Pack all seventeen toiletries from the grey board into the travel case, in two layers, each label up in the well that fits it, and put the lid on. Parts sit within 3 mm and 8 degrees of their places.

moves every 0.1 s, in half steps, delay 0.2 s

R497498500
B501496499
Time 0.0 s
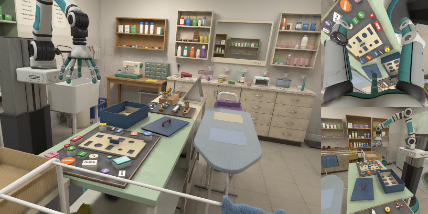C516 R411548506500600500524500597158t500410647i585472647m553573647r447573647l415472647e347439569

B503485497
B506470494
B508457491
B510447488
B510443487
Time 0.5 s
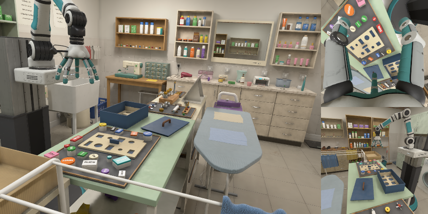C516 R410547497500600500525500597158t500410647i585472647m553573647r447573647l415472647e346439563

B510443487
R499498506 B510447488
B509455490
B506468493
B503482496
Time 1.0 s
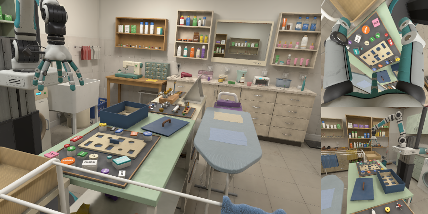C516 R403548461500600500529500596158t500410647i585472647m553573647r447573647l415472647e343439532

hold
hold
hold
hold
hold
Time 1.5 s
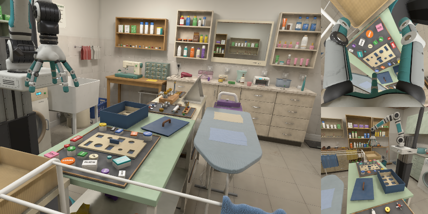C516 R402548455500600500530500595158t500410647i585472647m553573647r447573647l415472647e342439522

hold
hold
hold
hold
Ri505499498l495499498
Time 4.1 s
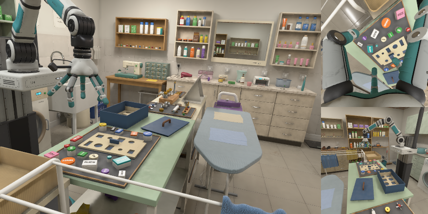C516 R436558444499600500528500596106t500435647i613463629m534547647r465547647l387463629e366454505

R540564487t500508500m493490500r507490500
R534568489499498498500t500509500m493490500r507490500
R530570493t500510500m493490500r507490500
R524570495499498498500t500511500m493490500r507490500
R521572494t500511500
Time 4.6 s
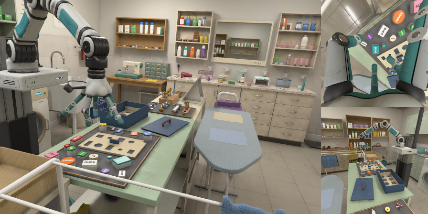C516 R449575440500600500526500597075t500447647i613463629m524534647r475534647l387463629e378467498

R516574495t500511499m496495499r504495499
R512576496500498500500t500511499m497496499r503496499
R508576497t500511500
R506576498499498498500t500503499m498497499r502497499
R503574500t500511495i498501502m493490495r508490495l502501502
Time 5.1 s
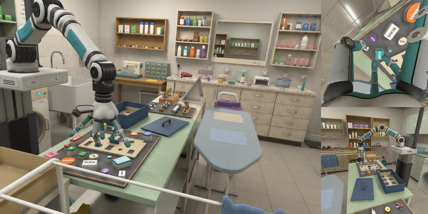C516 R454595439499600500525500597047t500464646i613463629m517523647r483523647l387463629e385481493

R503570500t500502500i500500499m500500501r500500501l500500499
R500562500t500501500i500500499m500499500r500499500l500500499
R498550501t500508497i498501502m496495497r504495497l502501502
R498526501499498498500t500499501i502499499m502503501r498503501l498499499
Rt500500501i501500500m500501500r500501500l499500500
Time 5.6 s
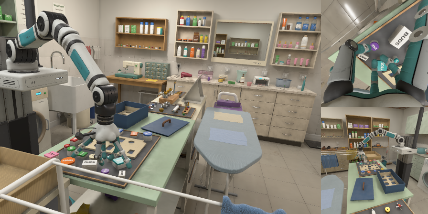C516 R456615438500600500524500597034t500473645i611464630m514519646r486519646l389464630e390493490

Rt500495503m504506503r496506503
hold
Rt500499501i500500499l500500499
hold
hold
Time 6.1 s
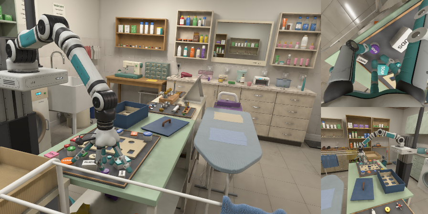C516 R456618439500600500523500597036t500473646i612464630m515521646r485521646l388464630e391495490

R496496501
Ri500500501l500500501
hold
Ri500499500l500499500
hold
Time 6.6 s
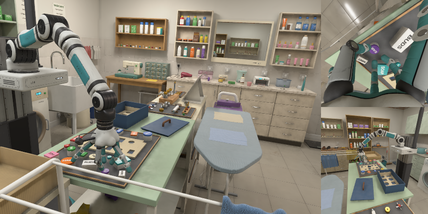C516 R456618438500600500523500597038t500473646i613464629m515522647r485522647l387464629e391495490

R498508501
R501524502501500502500i503499497l497499497
R501532502
R500532500
R498520501i502500498l498500498
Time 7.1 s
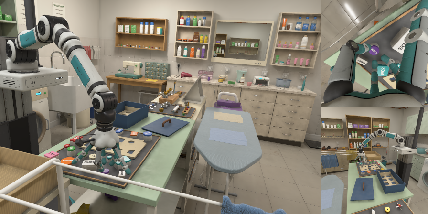C516 R456621439500600500523500597038t500473647i610464632m515522647r485522647l390464632e391497489

R498508501
hold
Ri503499497l497499497
hold
Rt500503500i502499498m498497500r502497500l498499498
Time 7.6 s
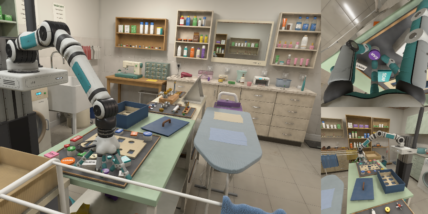C516 R456626439499600500523500597038t500473647i611464631m515522647r485522647l389464631e392501489

Rt500505500m497496500r503496500
Rt500505500m497496500r503496500
Rt500505500m497496500r503496500
Rt500501500m500499500r500499500
Rt500505497i500501500m497495497r503496497l500501500
R499484508502496499500t500510494i497501503m494492495r505493495l503501503
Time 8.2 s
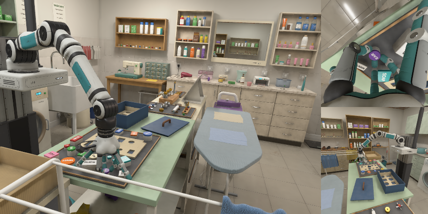C516 R456626439499600500523500597028t500478647i611464631m513518647r487518647l389464631e392501489

R501460522502492499500t500513493i494502505m493490494r507491494l506502505
R509446546500486500500i493502505r506492495l507502505
R515456576500480500500i494502505m493490494l506502505
R518472598500474500500i494502504l506502504
R520482604500474500500i494502504l506502504
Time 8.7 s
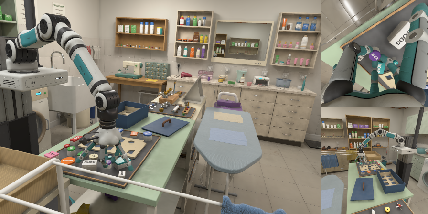C516 R458618445500600500515500599026t500479646i604466637m512517646r488517646l396466637e392494492

R520488604500474500500
R520492604500474500500i495502503l505502503
R520494604500474500500i495502503l505502503
R520496604502474499500
R520498604503474500500t500513494i496501502r506491495l504501502
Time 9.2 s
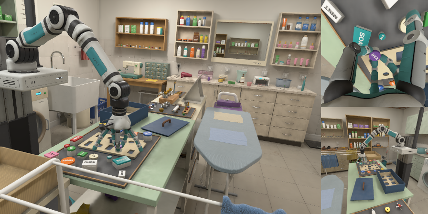C516 R464615473500600500491500600026t500479646i596469642m512517646r488516645l403469642e395484505

R519498603501474502500t500513493
R519502603500474500500m492489493l503501501
R519506603502474499500i498501501
R517514590502476499500i498501501l503501501
R511528564502482499500
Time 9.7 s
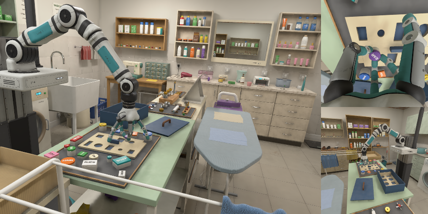C516 R470615501500600500467500594025t500480646i592470644m512517646r488516646l409471644e399481519

R505528536502490499500
R501514514
R498500501
R498496497500500500500
hold
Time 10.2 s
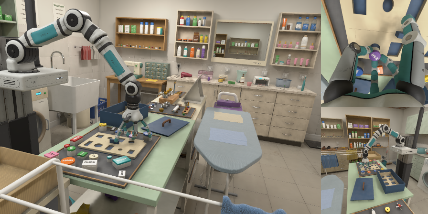C516 R473620514500600500457500590025t500480646i590471645m512517646r488516646l411471645e403484527

hold
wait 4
R498502497498498501500t500511494i499500500m493490494r506493496
R496508495497498502500t500510495m494491495
R496512495i499500500r505494497
R496512498t500509495
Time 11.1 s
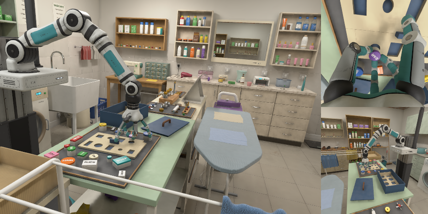C516 R473620513499600500456500590025t500479646i590471645m512517646r488517646l411471645e403484527

R497514500t500509496m495492496
R497514500r505494497
Rt500509496r504495497
R499500498500500500500
Rt500508496
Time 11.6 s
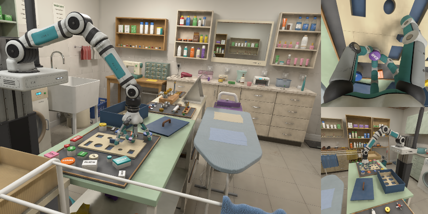C516 R472624513498600499456500590026t500479646i589471645m512517646r488517646l411471645e404487526

hold
Rt500506497m496494497r503496498
Rt500502499m499498499r501499499
Rt500499500m500501500r500501500
Rm500501500
Rm500501500r499501500
Rt500499500m501501500
Rt500497500m502502500r498503500
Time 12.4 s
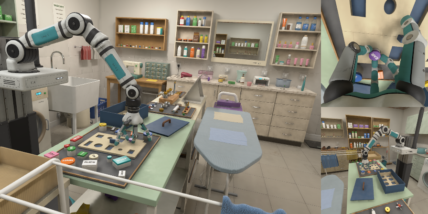C516 R472625513498600499456500590029t500477646i589471645m513518647r488518646l411471645e404488526

Rt500495500i508497496m503504500r497504500l492497496
R497496500i513496492l487496492
R497482500i513496492l487496492
R497466500i513496491r498501500l487496491
R496462498
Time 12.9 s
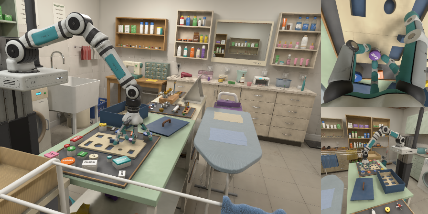C516 R472624513498600499456500590038t500473646i597468640m516522647r485522646l402468640e404488526

R496468498i507498494l493497495
R499480498i506498495l494498495
Rl495498496
Ri502499498
Ri502499499
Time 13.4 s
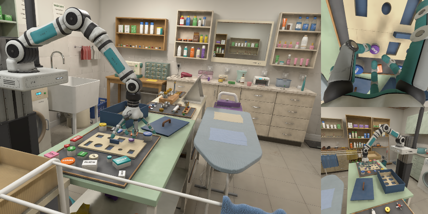C516 R472617513498600499456500590040t500472646i610464631m517523647r483522646l390464631e402483527

R494498502500502500500t500498500m501502500r499502500
R477496520500514500500t500494500m503504500r497505500
R460496540500530500500t500491500m505507500r495507500
R445496556500540497500t500489500m506509500r494509500
R436496565500546497500t500489500m507509500r493510500
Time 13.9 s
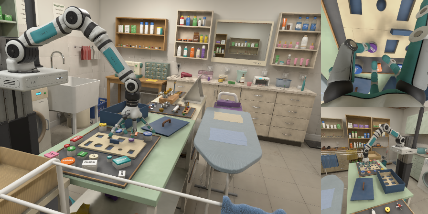C516 R470617516498600499462500593047t500468646i613463629m518525647r482525646l387463629e401481528

R431498571500550500500t500492500m506508500
R431498571500552500500m504505500
R433498570502550499500
R433498570502550499500
R433500570503550500500
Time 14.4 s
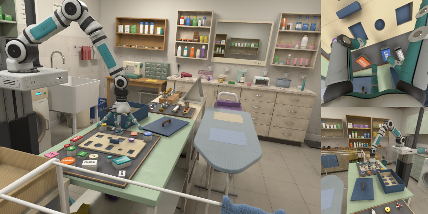C516 R453617534500600499506501600073t500456646i613463629m526536647r474536646l387463629e396471537

R435504566503548500500
R448514551501538502500
R467520532500524500500
R484516515500512500500
hold
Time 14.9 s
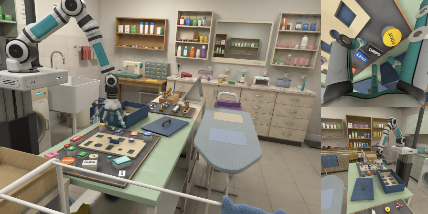C516 R438619551500600500545501589074t500455646i613463629m527537647r474536646l387463629e391465546

hold
hold
R499514498502500499500
R499528498
R498532497
R494524499
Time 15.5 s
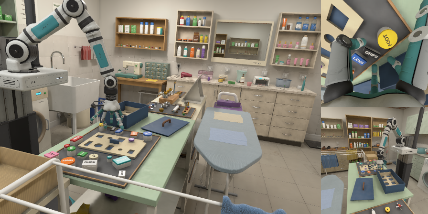C516 R437622552500600500548500588074t500455646i613463629m527537647r474536646l387463629e393467548

R480514500502498499500
R467502502
R458498501500500500500
R461496501
R478488501
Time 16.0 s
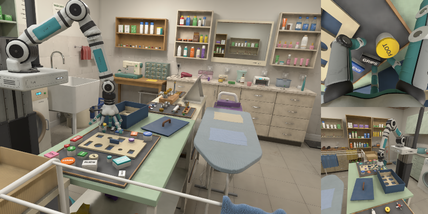C516 R434627552500600501547499588074t500455646i613463629m526537647r474536646l387463629e395470548

R494476499
R502466499
R499464498
R497476500
hold
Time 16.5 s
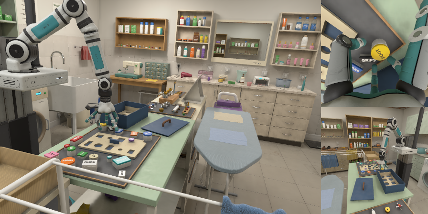C516 R429623553500600501548499588074t500455646i613463629m527537647r474536646l387463629e391466548

hold
hold
R500490497497506500500t500501500m499498500r501499500
R503482498494512499500t500505500m497496500r503496500
R510482500494516499500t500508500m495493500r505494500
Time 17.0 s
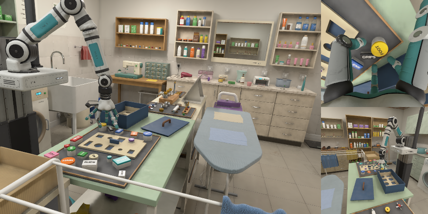C516 R429620553500600501548500588074t500455646i613463629m527537647r474536646l387463629e390464548

R514488499494516499500t500510500m494491500r506492500
R519494498493516498500t500511500m493491500r506491500
R517500500493516498500t500503499i499501501m498498499r501498500
R511508502496510498500t500500501i499500500m499499500
R503516500t500501500m499498500r501499500
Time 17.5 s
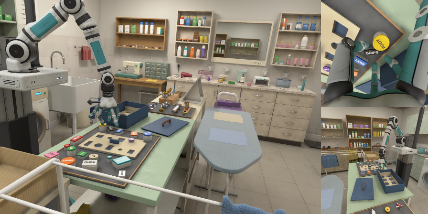C516 R433617553501600495559504581053t500466646i613463629m520528647r480528646l387463629e389463550

R500510497500502500500t500501500i501500499m500499500r501499500
R498502497t500505498i499500501m497496499r503495499l502501501
Rt500502500i501500500m499498500r501499500l500501500
Rt500500501m499500500l499500499
R499496498500502500500t500503499i499501501m498498499r502498499l500500501
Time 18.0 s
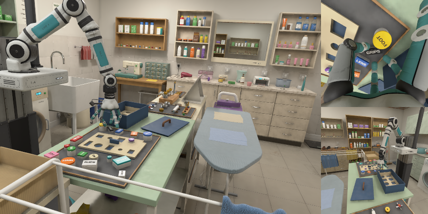C516 R435620553501600493563505577047t500469646i612463629m519525646r481526646l388463630e391465551

R499484498500512500500t500501500i499500500m500500501r501499500l500499500
R500468497500524500500t500503499i499500500m499498500r501498500l501500501
R505462494500532500500t500499501i502499499m501501501r499501501l500500499
R511468492500534500500r500500501
R513492490500534500500l498500498
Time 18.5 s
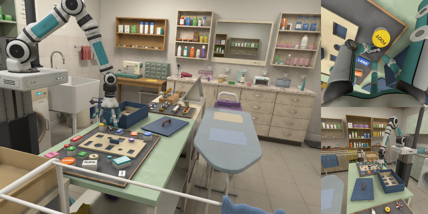C516 R435617552500600493570505571042t500472646i611464630m517524647r483524646l388463630e389463550

R508514491500532500500l498499498
R504530495500526500500l498499498
R500534497500520500500l497499497
R499522498l496499496
hold
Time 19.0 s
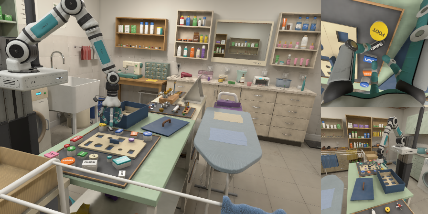C516 R438617551498600493587505548043t500471647i613463629m518524647r483524647l390464632e390465549

R496500498
hold
R497502500t500502500m499498500r501498500l497499497
R499516498t500505500m497495500r503495500
R499530498500500497500t500508500m495493500r505493500
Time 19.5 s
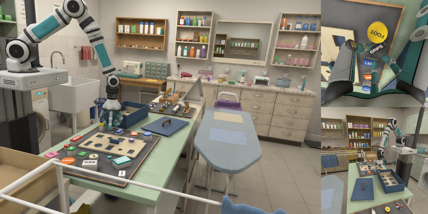C516 R438620551497600493590505544043t500471647i613463629m518524647r483524647l390464632e392467549

R498532497t500510500m493491500r507491500l498499498
R496522498t500502499m498498499r502498499
R497510500t500507497i497501503m495494497r504494497l500500499
Rt500502500i500500501m498497499r502497499l498499498
Rt500499501
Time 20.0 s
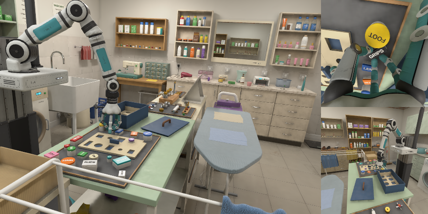C516 R438626550498600493590504544024t500480647i613463629m512516647r488516647l389464631e396471550

Rt500502499m499498499r501498499l497499497
Rt500508495i497501503m496494496r504494496l501501501
R498494497t500514491i494502505m494491493r506491493l505502505
R498468497i492503506r506492494l507502506
R497438500500502500500t500513493i493502505m495491495r505491495l507502505
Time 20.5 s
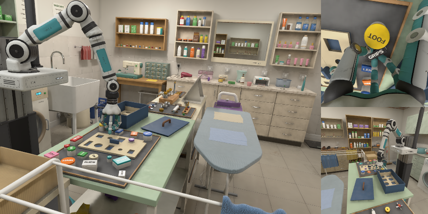C516 R438627551498600493590504544021t500481646i611464631m510515646r490514646l389464631e396472550

R496414498500508500500i494502505m497491496l506502505
R496410491500514503500i494502504r504490495l504502503
R487432462498522504500i494502504l505502504
R477462432496530505500m497490495l504501502
R470486413498534507500i495502503r503490495
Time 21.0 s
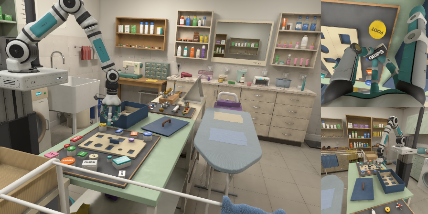C516 R437611550498600493592505539018t500482645i601467639m509514645r491514645l398467639e387461548

R468498407496534505500i495502503
R467504405495532504500i495502503l504501502
R466508408494532505500l505502503
R466512408494534505500
R468516407494534505500i498500501m498490495r503490495l504501502
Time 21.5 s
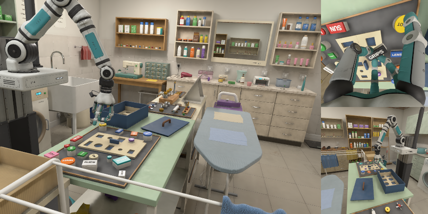C516 R430607528491599492599510511018t500482645i593470643m509514645r491514645l403468641e383457537

R470526410494532505500
R472538419494530505500
R479548446492526503500t500513493r502489495l502501501
R488550471494518502500
R494532489
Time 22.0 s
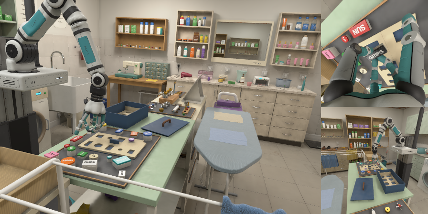C516 R422613505484598491597514480018t500482645i591470645m509514645r491514645l409470644e386462524

R498510497499502498500
hold
hold
R497506500m499491496r501490495l501500500
R497514500502500499500t500511494m500492497r500491496
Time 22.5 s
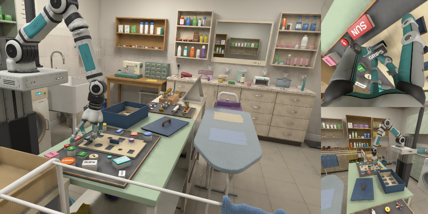C516 R421620501483598490595514472018t500482645i591470645m509514645r491514645l410471645e389467520

R497518500m501492498
R499514498t500510495r500492497
Rm502492497
R497502500t500509495r499492497
Rm502493497
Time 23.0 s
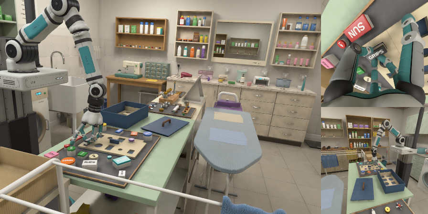C516 R421624501483598491595514472019t500482645i591470645m509514646r490514645l411471645e391469520

R497498500m502494498r499493498
Rt500507497m501496499r500495499
Rt500503499m500498500r500498500
R497498500499498498500t500499500m500500499r500500499
Rm501500500
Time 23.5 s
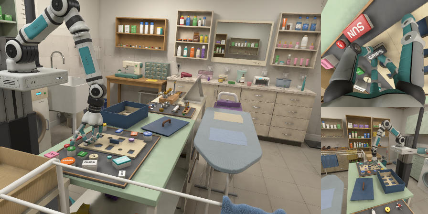C516 R421624501483598491595514472019t500481646i591470645m510513645r490514646l411471645e391469519

R497498500502500499500t500499499m501501499r499501499
Rm501501500
R499500498500500500500t500498499m503503500r497503500
Rt500494500i507498496m505506501r495506501l492497496
R499494498t500494501i512496492l485495491
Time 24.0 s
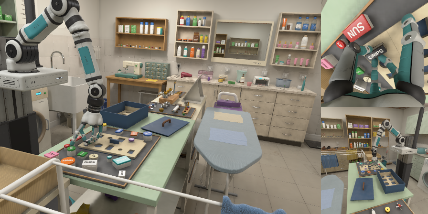C516 R421624501484598491595513472022t500479646i591470645m510515645r490515645l411471645e391469519

R504472492502494499500t500497501i513496492m503505501r497505501l484495490
R512452483504484499500t500499501i513496491l486496490
R533458461508468497500i511497491m501502501l490497493
R553476441510456497500i506498495l493498494
R562490429511448494500i504499496l496499496
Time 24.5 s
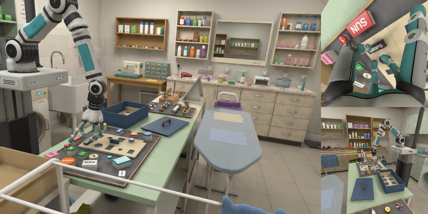C516 R422619499485598491597513478037t500473646i605466636m515521646r485521646l395466636e388466519

R563494428511446494500r499500501
R562496429510446493500i504499496
R563498431508446491500i502499498
R563498431507446492500
R561500432507448492500i503499497
